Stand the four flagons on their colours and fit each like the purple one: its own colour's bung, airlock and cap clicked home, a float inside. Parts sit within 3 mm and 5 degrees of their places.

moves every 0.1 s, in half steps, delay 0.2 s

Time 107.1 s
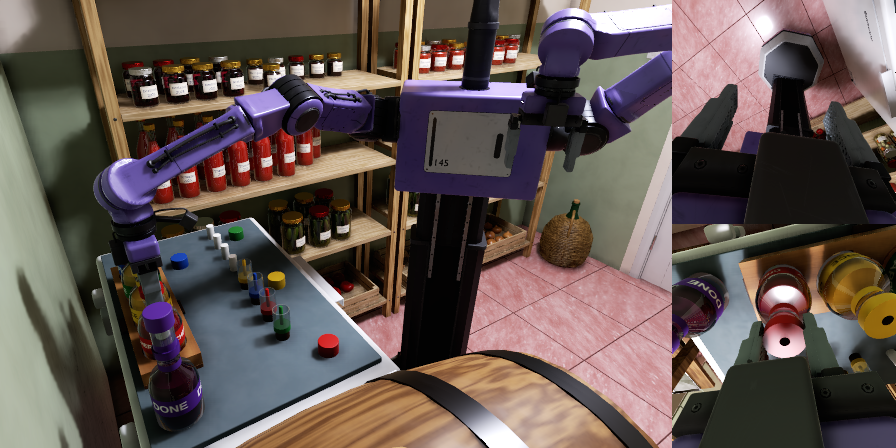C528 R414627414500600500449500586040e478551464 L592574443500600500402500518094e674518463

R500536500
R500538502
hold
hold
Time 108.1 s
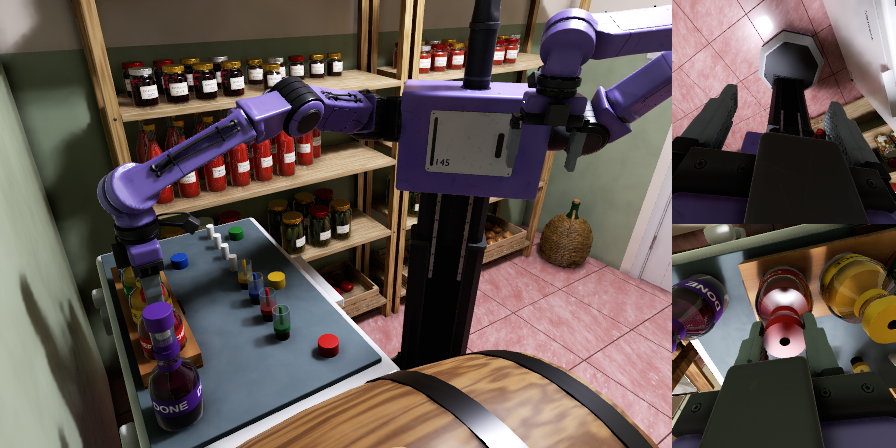C528 R414628414500600500448500586040e479551463 L592575443500600500402500518094e674518463

hold
hold
R502496502502500500518
hold
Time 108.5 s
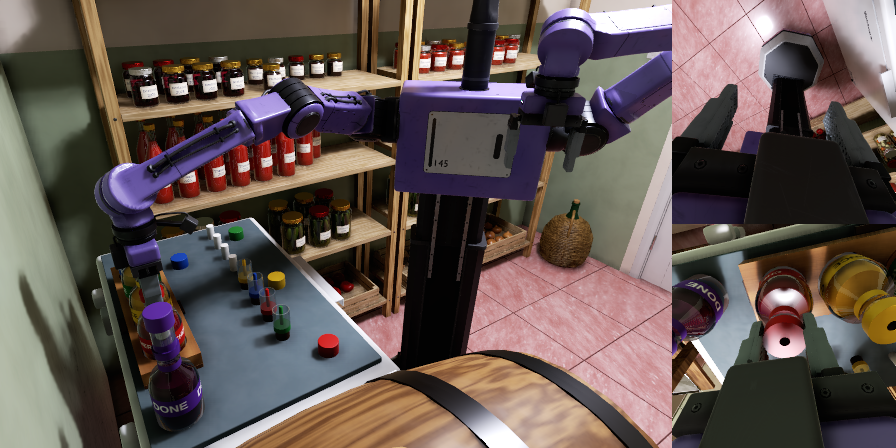C528 R414628414500600500449500586040e479551463 L592574443500600500402500518094e674518463

R502496502
hold
R500498500
R500480500
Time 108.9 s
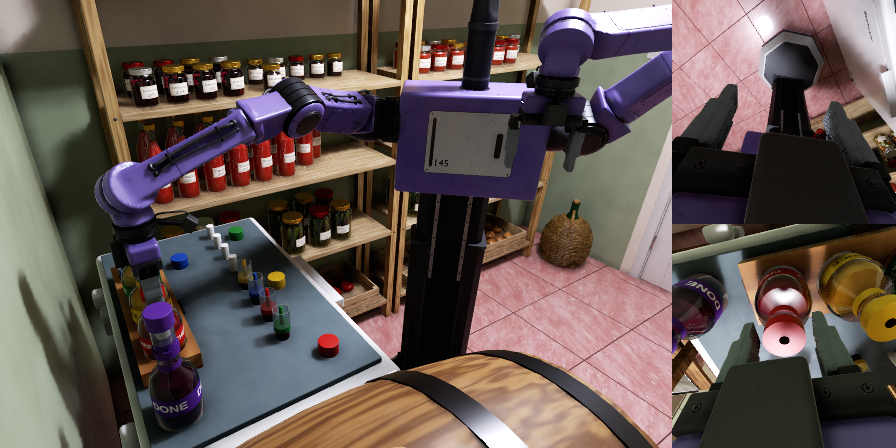C528 R414627414500600500449500586058e479551463 L592574443500600500402500518094e674518463

R502456500
R511424506
R526410516500498500500
R553440535
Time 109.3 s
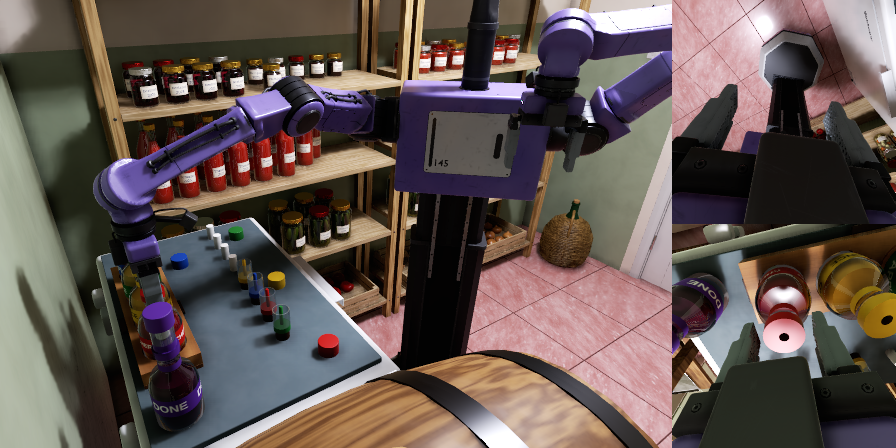C528 R414623414500600500449500586058e479548464 L592574443500600500402500518094e674518463

R580486554500496500500
R597532565500494500500
R600550567500494500497e593440501
R600560567500494498500e583456502
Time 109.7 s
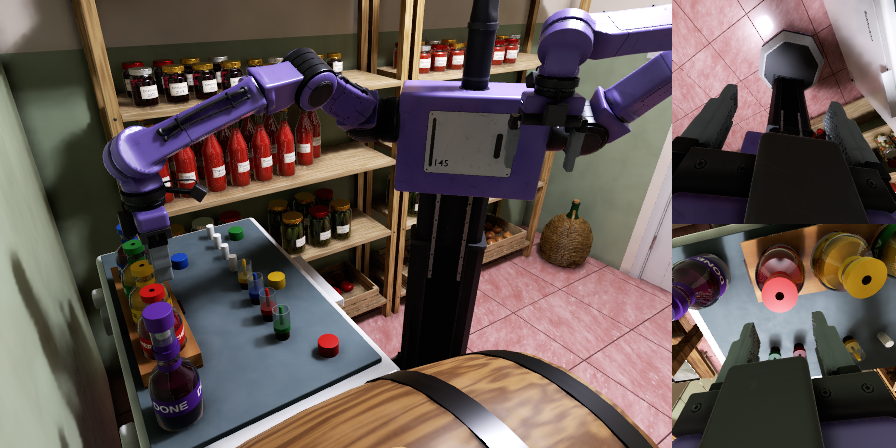C528 R423615420500600500447500585058e491533465 L592574443500600500402500518094e674518463

R598562567502496498500
R598564567502494498500
R598564567
R596564567500494500500
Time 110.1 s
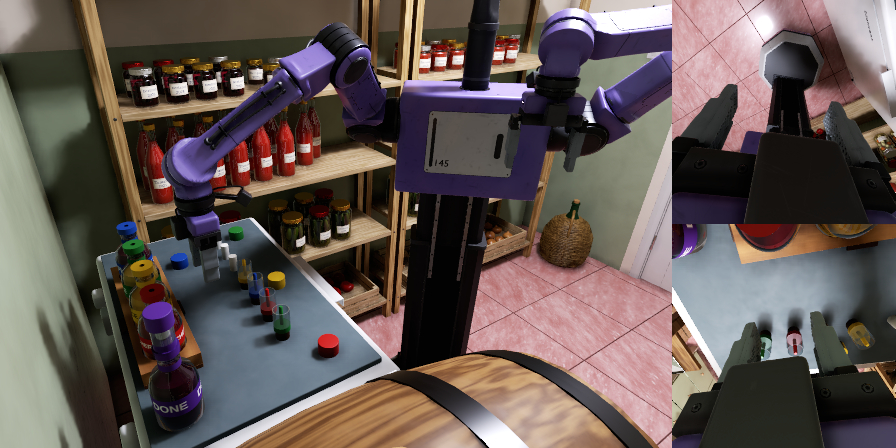C528 R440625431500600500445500583055e505526466 L592574443500600500402500518094e674518463

R593562564
R575560551500496500500
R551554535e511504494
R525538518
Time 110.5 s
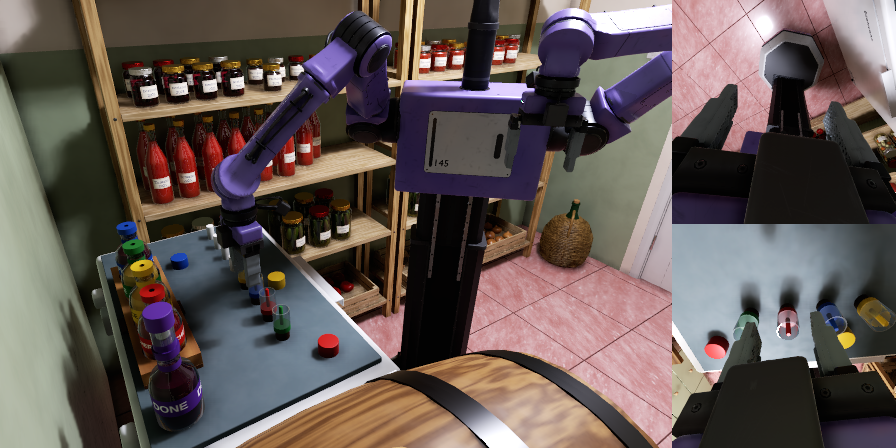C528 R457637443499600499442500581055e512522468 L592574443500600500402500518094e674518463

hold
R502506500
hold
hold
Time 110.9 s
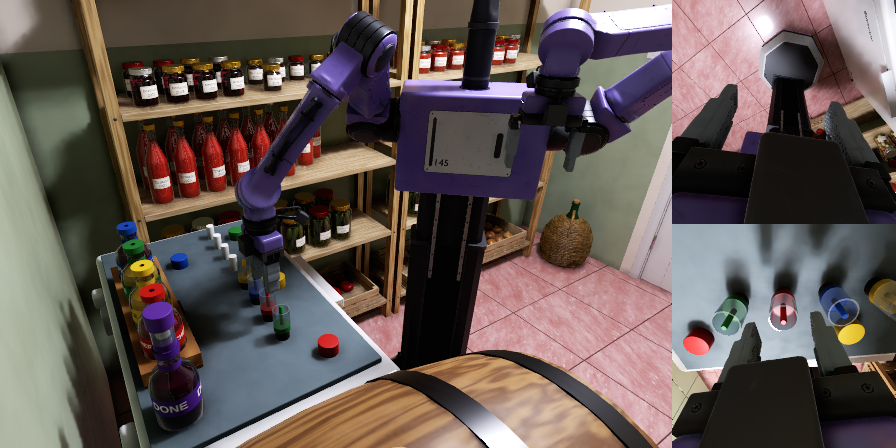C528 R461641445499600500441500581055e512523466 L592574443500600500402500518094e674518463

hold
hold
R500516500
R500534500
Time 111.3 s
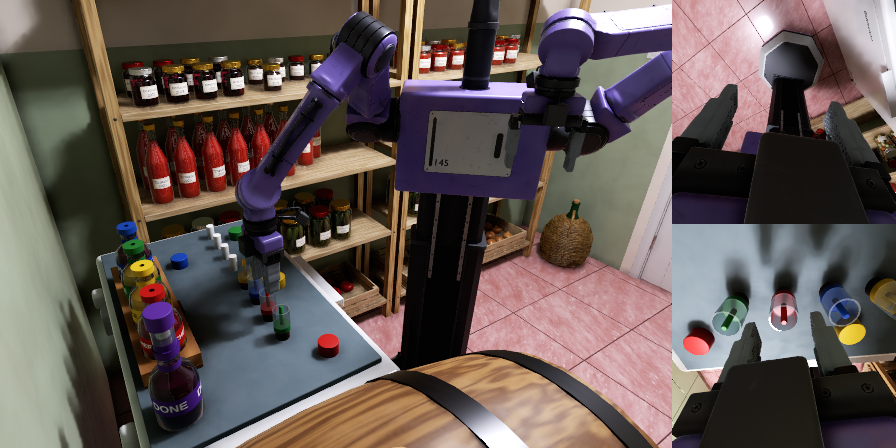C528 R461641445500600500441500581055e512523466 L592574443500600500402500518094e674518463

R502556502
R502568502
R500568500
R500558500500500500489
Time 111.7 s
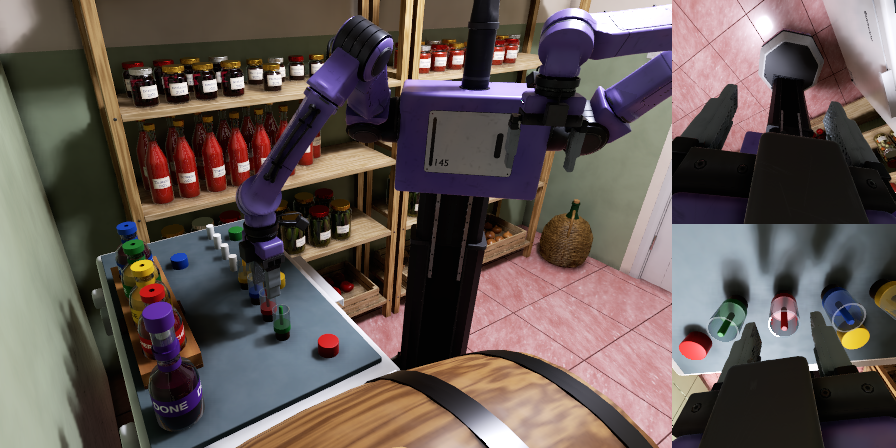C528 R461647445500600500441500581055e508527464 L592574443500600500402500518094e674518463

R500538500
R500522500
hold
hold
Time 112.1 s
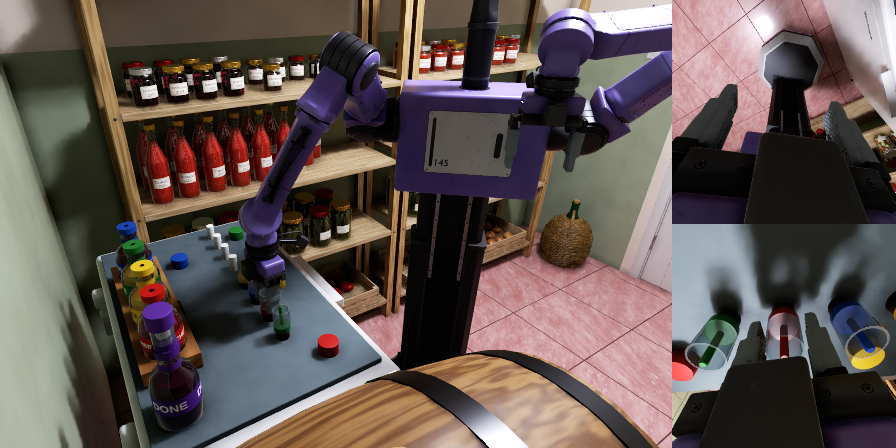C528 R461657445500600500442500581044e504532461 L592574443500600500402500518094e674518463

hold
R500500500500500500476
hold
hold
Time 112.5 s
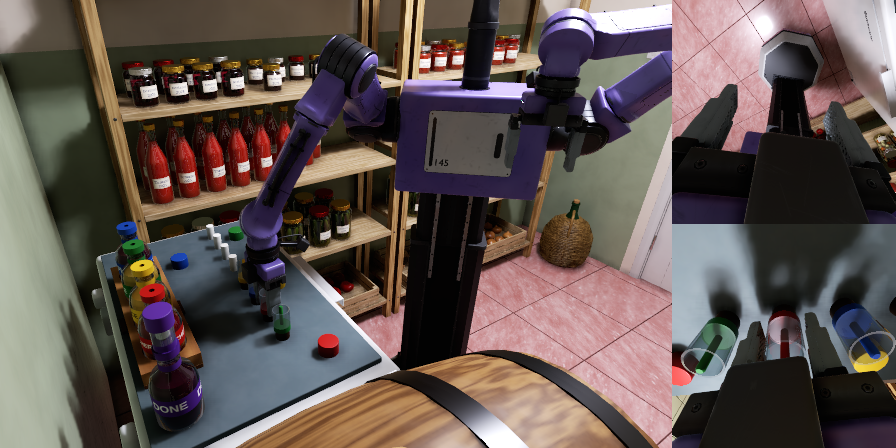C528 R461657445500600500442500581043e504532461 L592574443500600500402500518094e674518463

hold
R500496500
R500478500e515490505
R498452500e526476512
R484422489e534466518
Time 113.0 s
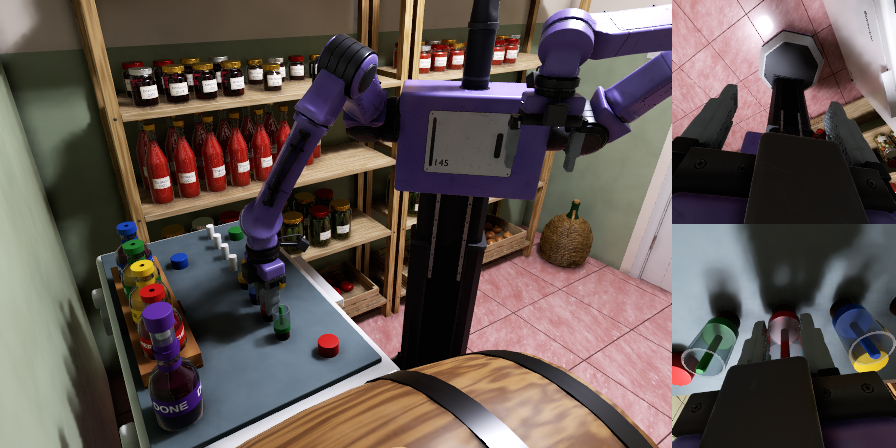C528 R461657445500600500441500581035e504532462 L592574443500600500402500518094e674518463

R467400476e529464521
R441398462500502500500e512478516
R423404451500504498500e492492509
R410414442500506498500e473506502
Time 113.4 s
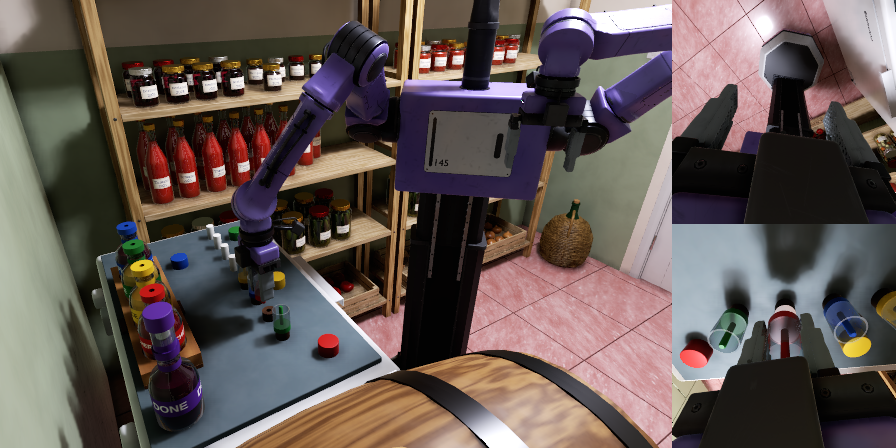C528 R455640441500600500442500581035e509526465 L592574444500600500402500518094e674518463

R407418440500506500500e462510500
R407420438
R409418440500504502500
R411418441500504500500
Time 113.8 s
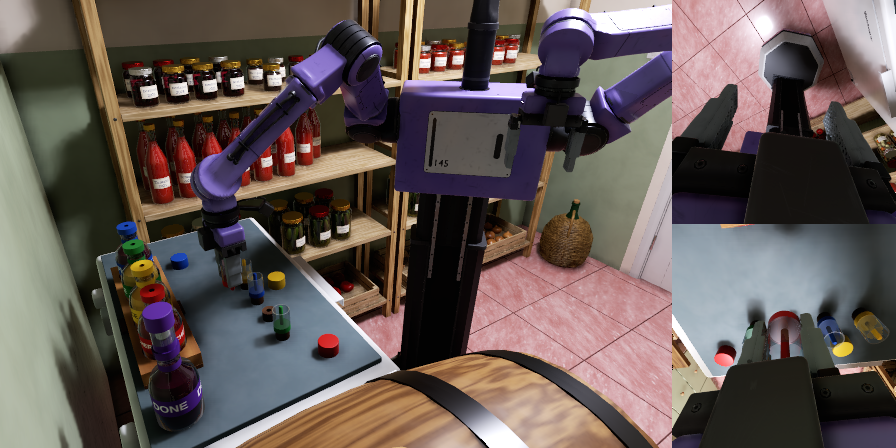C528 R439626431500600500444500583035e504527465 L592574443500600500402500518094e674518463

R409422438500506500500
R404434433
R400452433500506502500
R418486446
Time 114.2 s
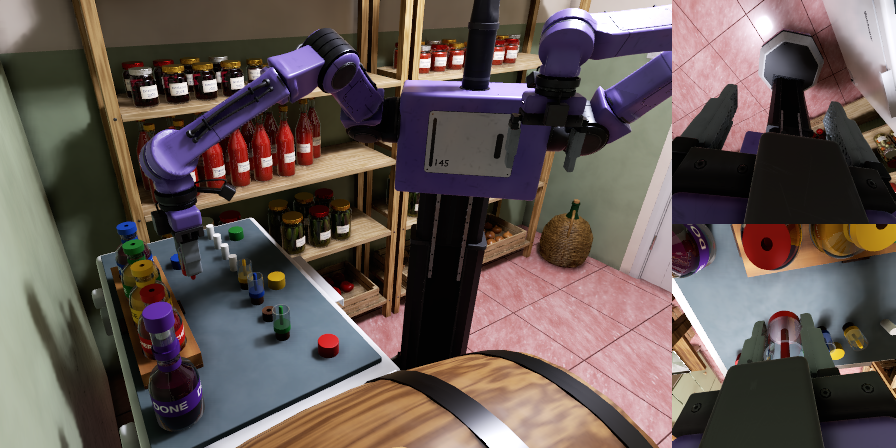C528 R426614422501600501447500585035e491532466 L592574443500600500402500518094e674518463

R441516464
R471524481
hold
hold
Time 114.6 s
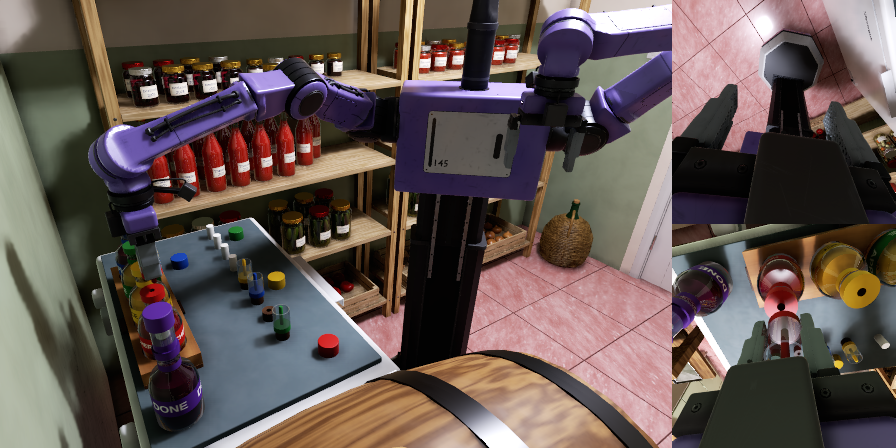C528 R414615415500600501448499586035e479545466 L592574443500600500402500518094e674518463

R502500498
hold
hold
R500510498
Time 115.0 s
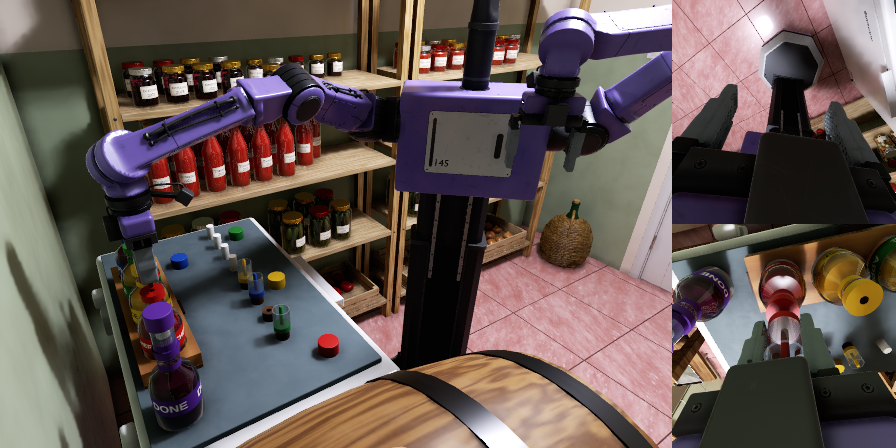C528 R414614414500600500448500585035e479545465 L592574443500600500402500518094e674518463

R500518498
R502530498
R500534498
R500536500
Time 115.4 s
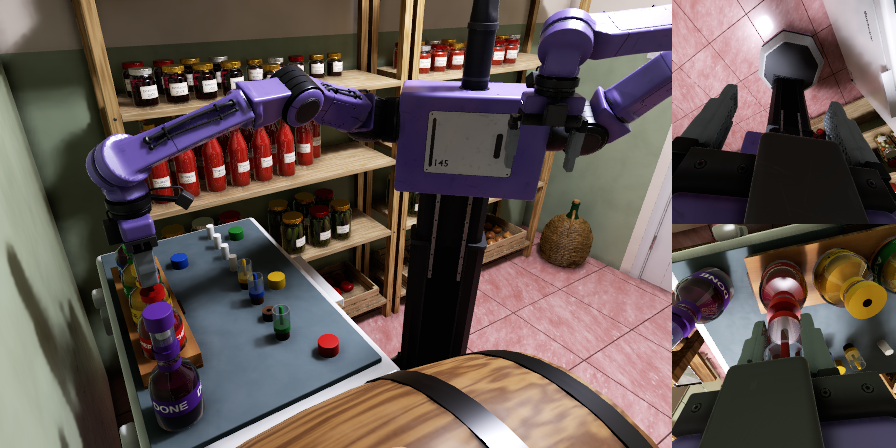C528 R414617414500600500448500585035e479547465 L592574443500600500402500518094e674518463

R500534500
R500532500
R500538500
hold
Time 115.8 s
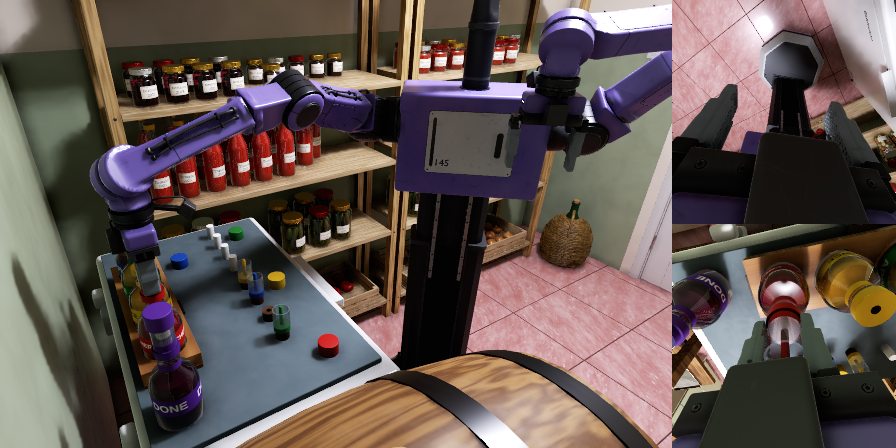C528 R414620414499600500448500585035e478548464 L593574444500600500402500518094e674518463

R498538500
hold
hold
hold
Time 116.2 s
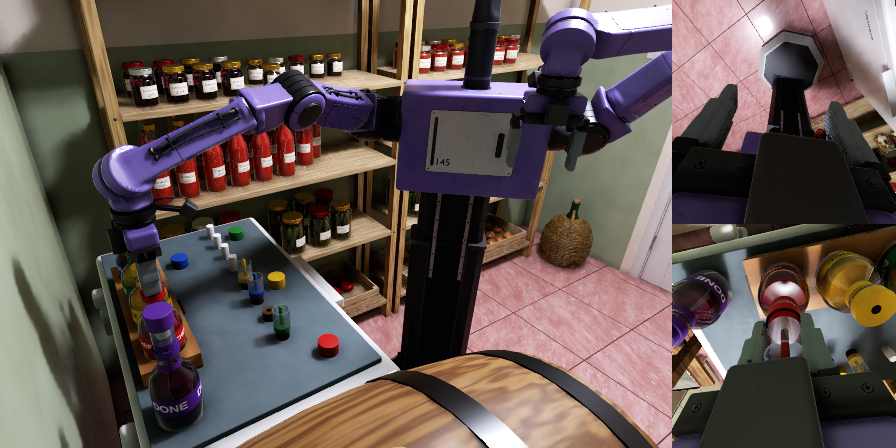C528 R414621414499600500448500585035e478549464 L593574444500600500402500518094e674518463

R498518498
R498500498
R498496498
R500496498500502498500
hold
R502496500
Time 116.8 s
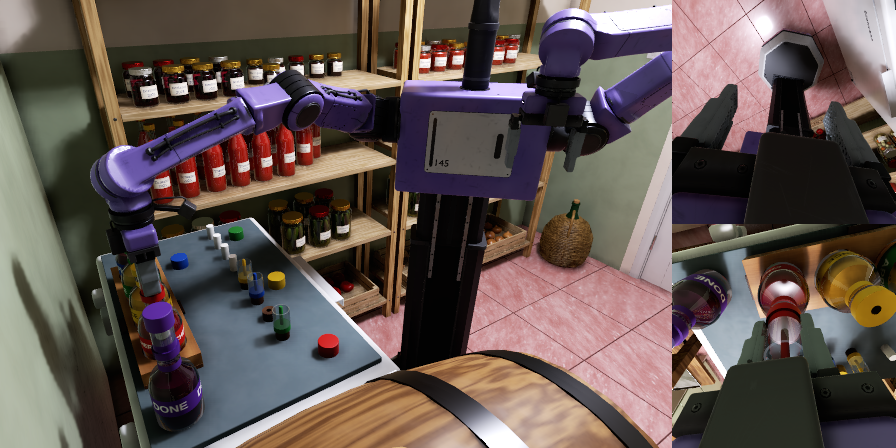C528 R414620414500600501448500585035e478548465 L592574443500600500402500518094e674518463

hold
hold
R500496500500500500519
hold
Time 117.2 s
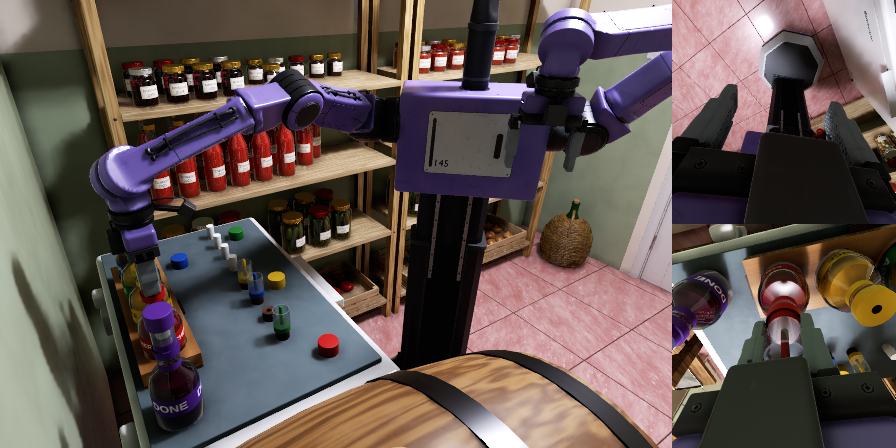C528 R414621414500600500449500586035e478548465 L592574443500600500402500518094e674518463

hold
hold
R500498500
R500478500e506494499
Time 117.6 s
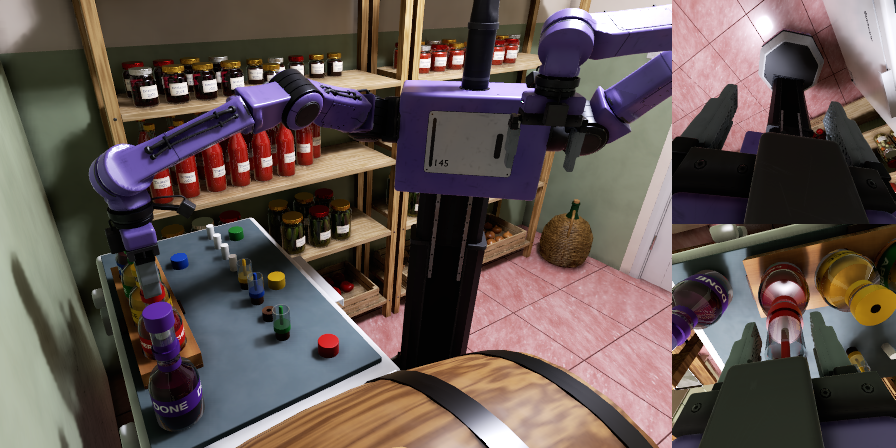C528 R414620414500600500449500586054e478548465 L592574443500600500402500518094e674518463

R500450500
R502412500
R508392501500498500500
R535406512500496500500
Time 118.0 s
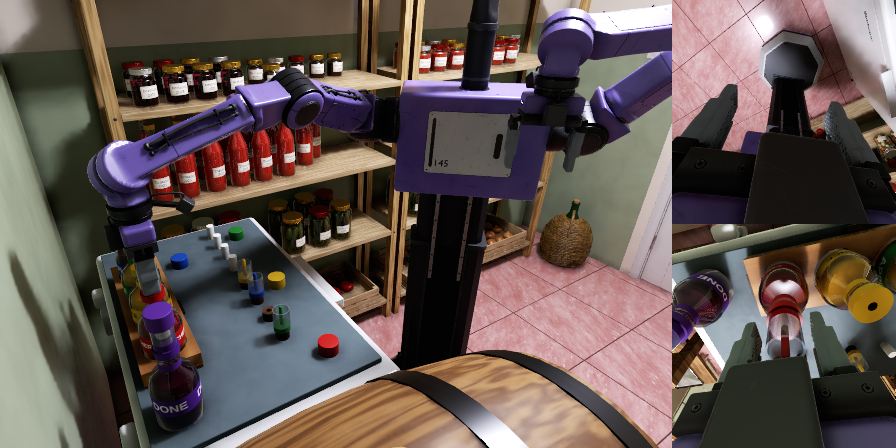C528 R414615414500600500449500586054e479545465 L592574443500600500402500518094e674518463

R568442519500494500500
R597496528500492500500e602412499
R610536533500490500500e609432494
R612566535502490500500
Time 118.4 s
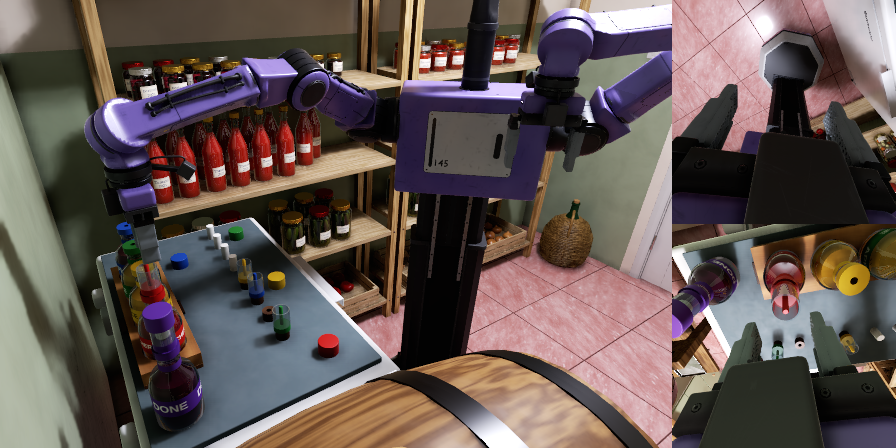C528 R422602416500600499446500584054e488533467 L592574443500600500402500518094e674518463

R608580534502490498500
R604588535502492498500
R602590533500492498500
R602588533500490500500
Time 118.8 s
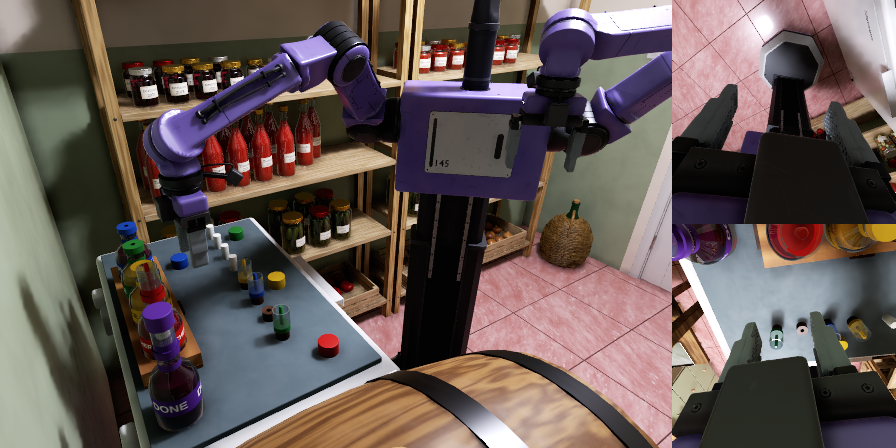C528 R439612421500600500442500581054e504526466 L592574443500600500402500518094e674518463

R604586532500490500500e564498492
R604586532500490500500e560502492
R598586531500492498500e543504495
R577580525500494498500e514502498
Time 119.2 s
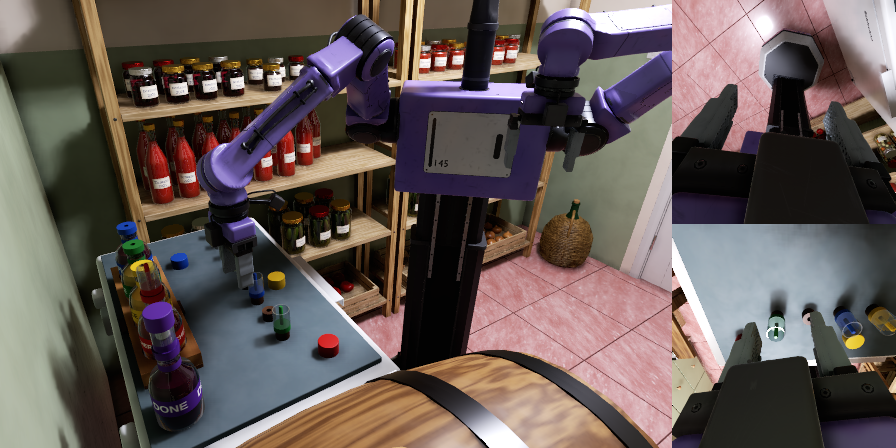C528 R456627426500600500437500578054e515525465 L592574443500600500402500518094e674518463

R552568517500496498500e497506495
R527544509e493506495
Re497504495
hold
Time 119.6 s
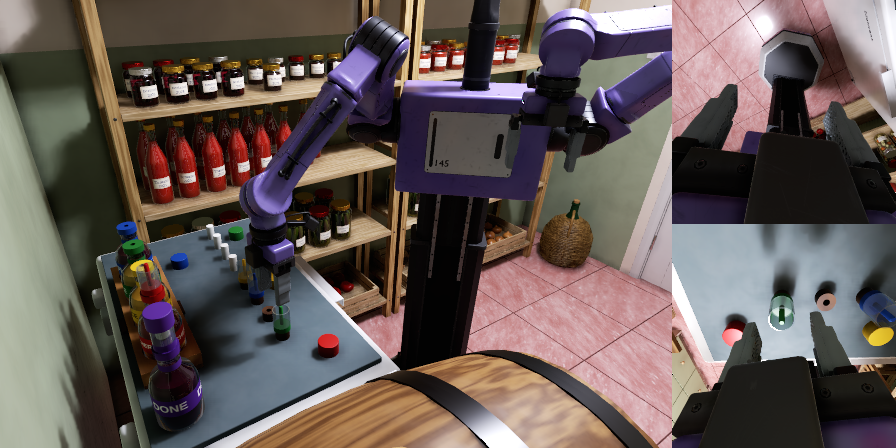C528 R469641430500600500435500576054e517526464 L592574443500600500402500518094e674518463

hold
hold
R502516500
R502534500
